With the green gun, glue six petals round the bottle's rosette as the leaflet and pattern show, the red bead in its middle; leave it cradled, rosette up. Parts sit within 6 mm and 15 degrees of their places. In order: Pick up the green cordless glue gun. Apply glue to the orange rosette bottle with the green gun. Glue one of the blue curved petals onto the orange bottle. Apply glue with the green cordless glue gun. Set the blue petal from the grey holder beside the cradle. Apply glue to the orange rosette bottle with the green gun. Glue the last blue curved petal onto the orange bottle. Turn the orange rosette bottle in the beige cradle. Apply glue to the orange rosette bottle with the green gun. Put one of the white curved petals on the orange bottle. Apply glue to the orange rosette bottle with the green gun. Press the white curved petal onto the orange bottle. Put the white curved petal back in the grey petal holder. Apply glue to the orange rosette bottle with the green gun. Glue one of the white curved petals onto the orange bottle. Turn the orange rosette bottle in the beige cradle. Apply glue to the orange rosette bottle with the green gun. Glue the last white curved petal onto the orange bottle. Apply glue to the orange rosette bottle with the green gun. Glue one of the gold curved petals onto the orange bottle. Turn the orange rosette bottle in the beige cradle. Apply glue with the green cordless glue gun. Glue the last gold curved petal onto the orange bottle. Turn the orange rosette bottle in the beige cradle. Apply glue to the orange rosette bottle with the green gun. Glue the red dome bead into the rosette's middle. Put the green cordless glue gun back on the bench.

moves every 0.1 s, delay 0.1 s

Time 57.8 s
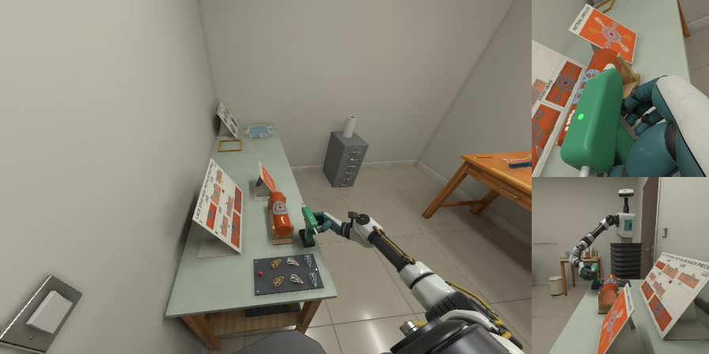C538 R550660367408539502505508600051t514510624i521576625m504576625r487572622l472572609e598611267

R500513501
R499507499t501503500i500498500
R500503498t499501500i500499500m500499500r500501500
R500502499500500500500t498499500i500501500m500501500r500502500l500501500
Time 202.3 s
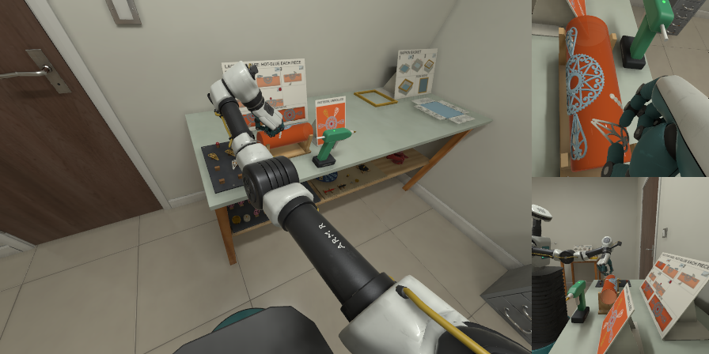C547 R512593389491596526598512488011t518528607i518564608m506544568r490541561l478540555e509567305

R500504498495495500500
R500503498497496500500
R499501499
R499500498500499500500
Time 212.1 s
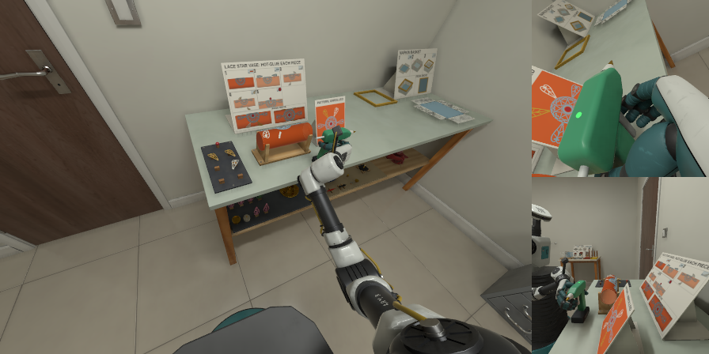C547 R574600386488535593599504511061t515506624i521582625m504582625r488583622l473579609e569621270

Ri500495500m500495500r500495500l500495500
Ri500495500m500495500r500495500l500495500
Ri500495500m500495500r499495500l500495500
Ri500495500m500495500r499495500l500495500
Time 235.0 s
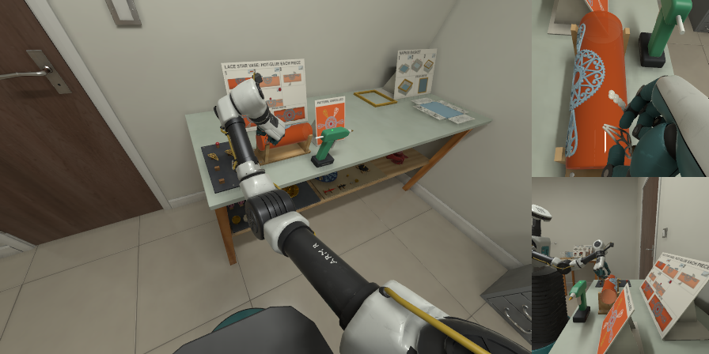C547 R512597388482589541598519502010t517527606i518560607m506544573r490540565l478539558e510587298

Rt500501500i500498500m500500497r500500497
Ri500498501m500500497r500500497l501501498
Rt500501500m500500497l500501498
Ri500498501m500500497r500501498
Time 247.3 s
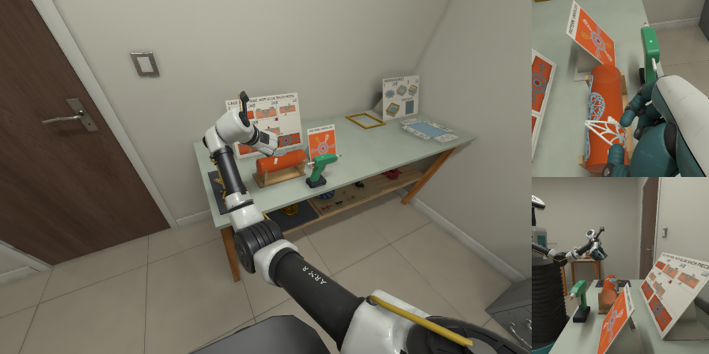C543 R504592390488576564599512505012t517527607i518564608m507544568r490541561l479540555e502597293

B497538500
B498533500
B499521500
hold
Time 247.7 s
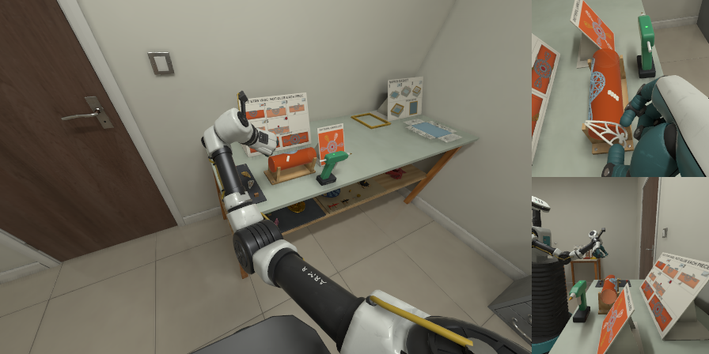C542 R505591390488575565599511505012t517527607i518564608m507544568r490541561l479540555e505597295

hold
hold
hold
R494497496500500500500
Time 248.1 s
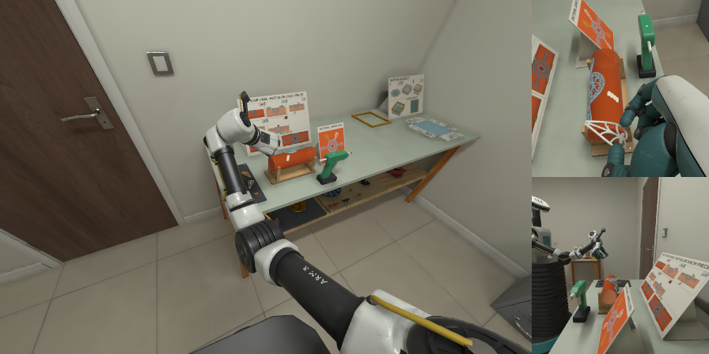C543 R505592390488576564599512505012t517527607i518564608m507544568r490541561l479540555e501597293

R496497497
hold
hold
hold
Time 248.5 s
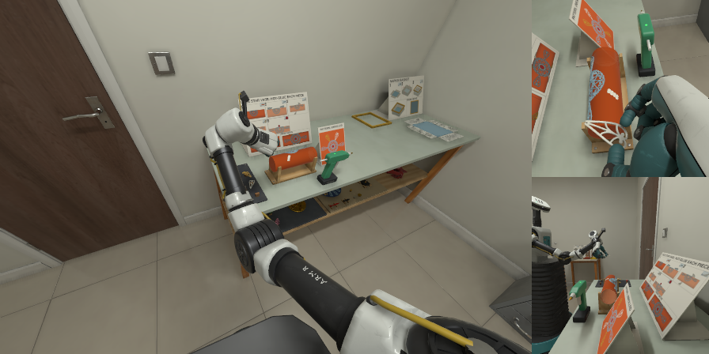C543 R505591390488576564599512505012t517527607i518564608m507544568r490541561l479540555e502597294

hold
R499499498499500500500
R500506498495501501500
R501517497490501501500
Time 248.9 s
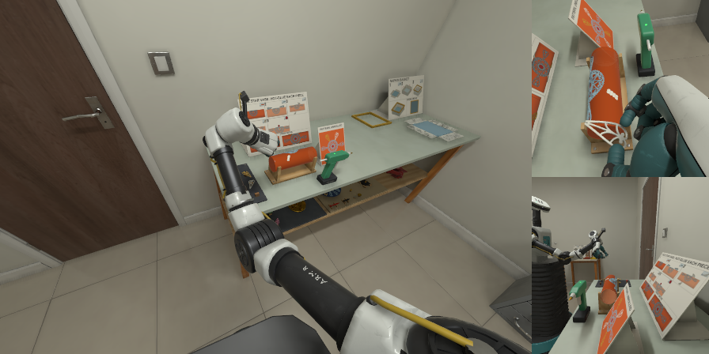C543 R505592390488576563599512505012t517527607i518564608m507544568r490541561l479540555e502597294

R501532495483502502500
R499545492478502502500
R496552488478502501500
R493554484479501499500
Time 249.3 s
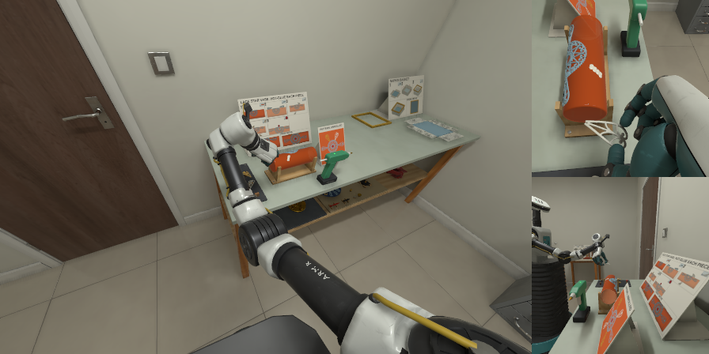C543 R505607388487589544599515498012t517527607i518564608m507544568r490541561l479540555e504595296

R490553477480502498500
R489549471482503497500
R488541469485504497500
R489534472489503496500
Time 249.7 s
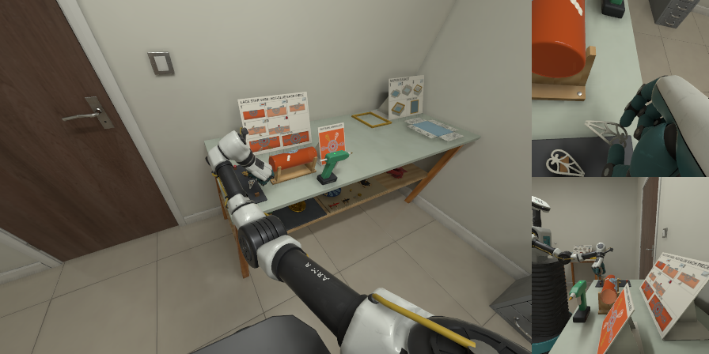C543 R501629378490598520599511492012t517527607i518564608m507544568r490541561l479540555e504596296

R493526481493502497500
R496520489
R498512496
R499507498
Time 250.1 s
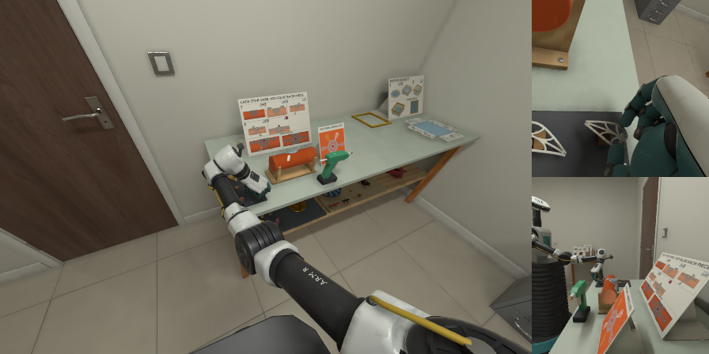C543 R499639371494599511599507488012t517527607i518564608m507544568r490541561l479540555e503597293

R500502499500500500500
R500500499
hold
hold
R500500499501501499500
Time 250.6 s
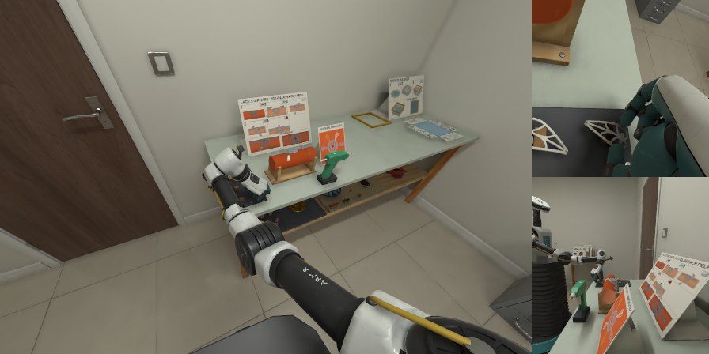C543 R499641371494599511599507488012t517527607i518564608m507544568r490541561l479540555e503598293

R500502499502501499500
R500502499
R500502499501500499500
R500500499501500499500
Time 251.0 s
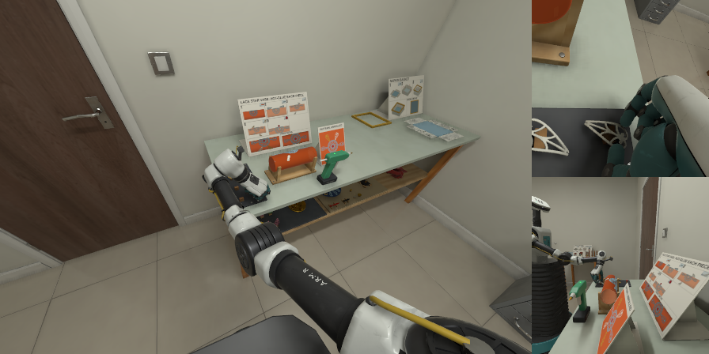C543 R499642371495599513599507487012t517527607i518564608m507544568r490541561l479540555e503598293

hold
hold
Ri500498499
Rt499500500i500499500
Rt500499500i500501500
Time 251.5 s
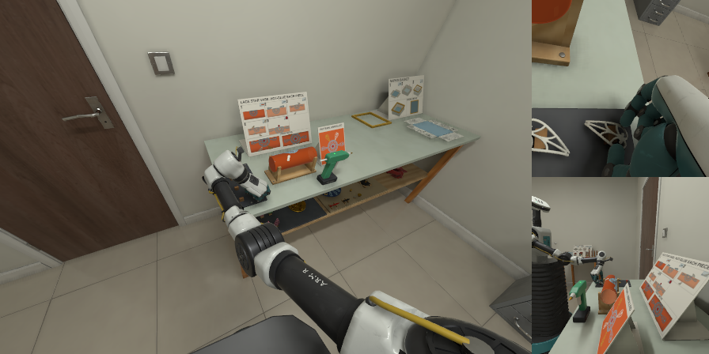C543 R499642371496599513599506487012t517527607i518564608m507544568r490541561l479540555e503598292

Rt500496501i500503500
Rt500494500i500506500
Rt500496500i499507500m500500503r500500502l500500502
Rm500500504r500499503
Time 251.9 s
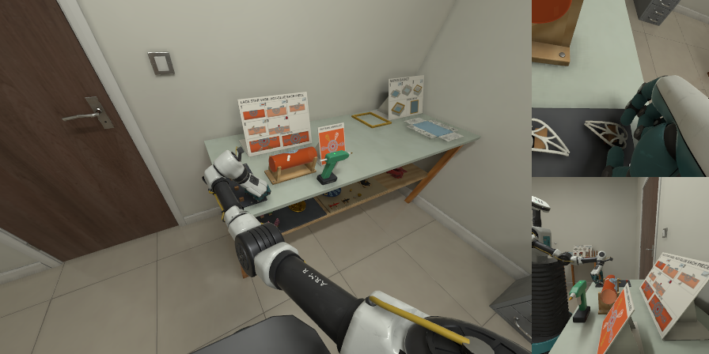C543 R499642371496599513599506487017t517524607i517567608m507544568r490541561l479540555e503598292

Rm500500504
Rm500500503r500500502l500500502
Rr500500502
hold
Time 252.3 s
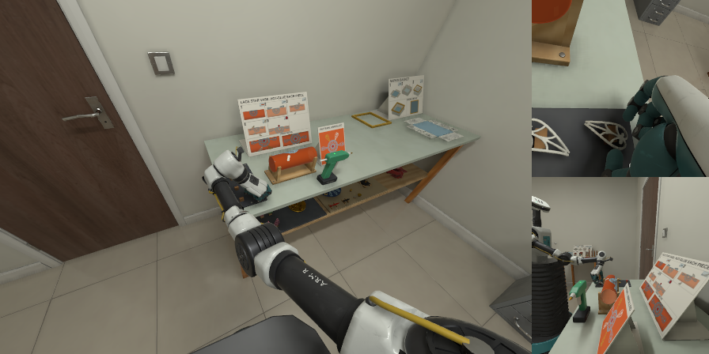C543 R499642371496599513599506487021t517522607i517572608m507544573r490541565l478540558e503598292

R500496499l500499501
R500493499
R500487499
R499482499
R499481498m500500501l501500500
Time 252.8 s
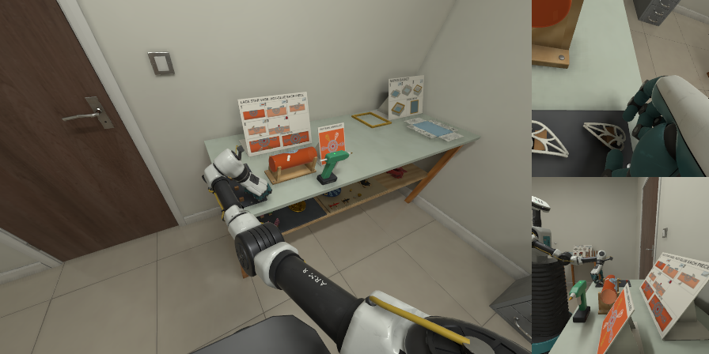C543 R499640371496599513599506487021t517522607i517572608m507544574r490540566l478539559e502598292

R500483498
R500489498
hold
hold
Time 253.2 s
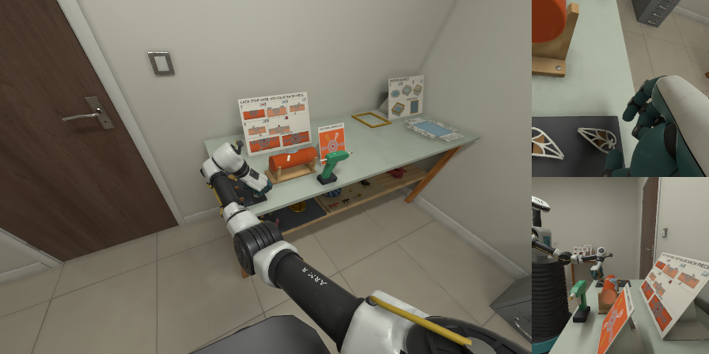C543 R499635371496599513599506487021t517522607i517572608m507544574r490540566l479539559e502597293

hold
Rt500500501i500501502
Rt501495508i500507510m499501511r500499505l500499501
Rt502483516i501520516m498509532r499501525l501497513
Rt500473515i503527513m498538546r496527551l499509538
Rt499472508i504521506m498559537r496561549l495541547
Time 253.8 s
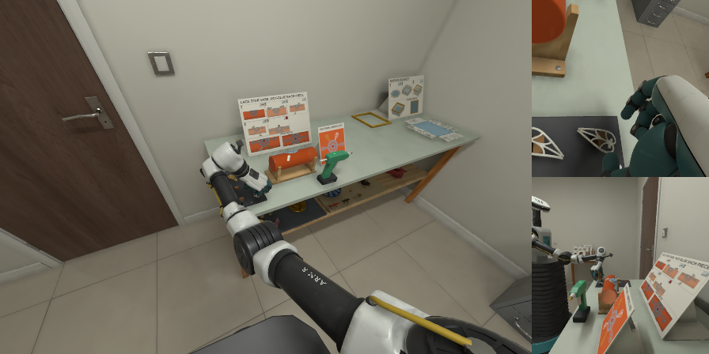C543 R499635371496599513599506487032t518516616i516582619m506544588r490538574l479538563e502597293

Rt497483501i504510501m499552518r498560528l492567527
Ri502505499m500525502r501535506l492555504
Rt498497499m500509499r501515498l498527493
Rr500508499l500507496
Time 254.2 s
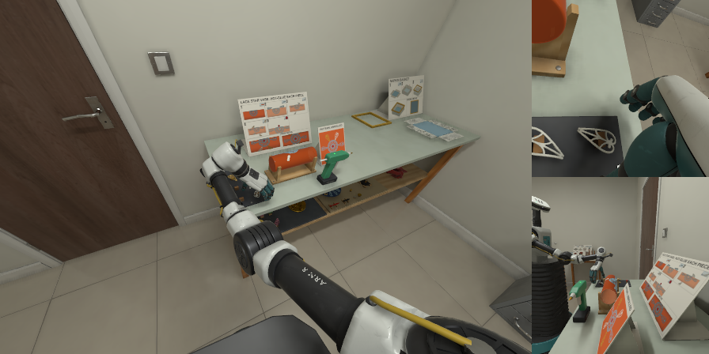C543 R499635371496599513599506488096t516489623i521603625m504603626r487599623l472597606e502597293

hold
R500498499t500506501i500497501m500496500r500498499l500497502
R508496501503501500500t500510501i500488501m500487500r500489499l500495503
R520494504506502501500t500509501r500489500
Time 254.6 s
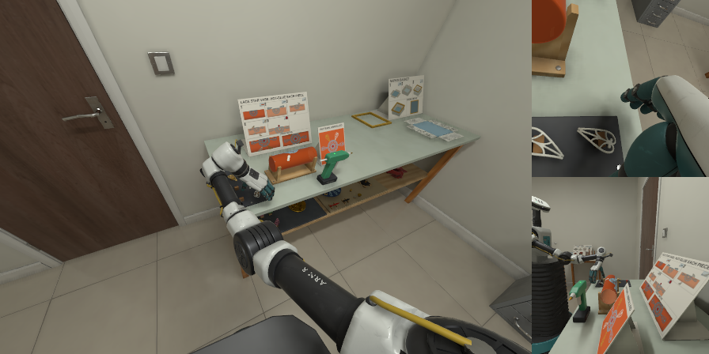C543 R499635371496599513599506487096t515489623i521605624m504605625r487605622l472601604e502597293

R539491508511504503500t500507500i500491499m500495500r500495500l500496502
R557487511517505504500t500506500m500497500r500495500l500497501
R570484512521505504500t500506501i500499500l500498501
R575483511523503503500t500502500
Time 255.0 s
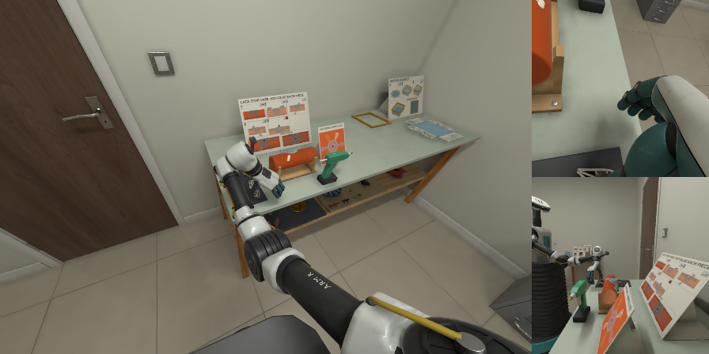C543 R513632375493596528598511484078t515500624i521592625m504594625r487595622l472595607e510605291

R577482510527501501500
R577483510530498499500i500499500
R577484511533494496500
R577484511536490494500
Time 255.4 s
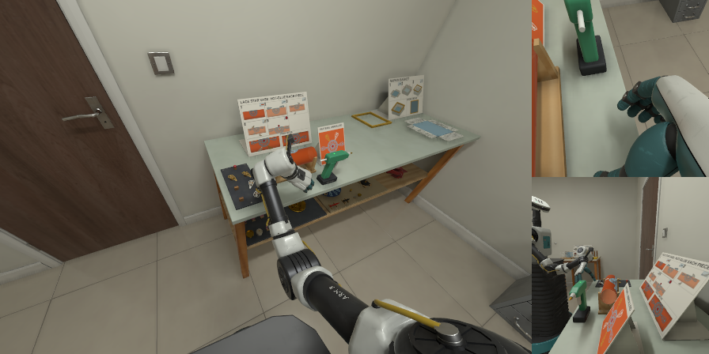C543 R544625380492580560598519488075t515502624i521592625m504592625r487592621l472593608e531620284

R575483511534488493500
R572482512531487493500
R561487515524488494500
R546497516516491496500
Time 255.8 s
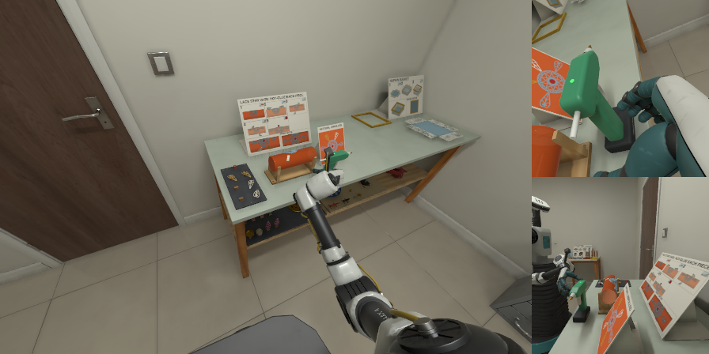C543 R573618387486547587599510511074t515502624i521591625m504592625r487592621l472593608e569625270

R526504513508495498500
R511507509
R503505504
R501502501
